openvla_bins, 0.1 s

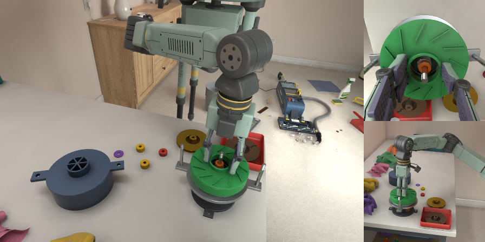R 90 86 500, -5 80 60, -93 -24 26, 50. Base. Camera 489, 4 -80 -59

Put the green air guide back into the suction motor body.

128 130 129 128 128 128 87 128 128 128
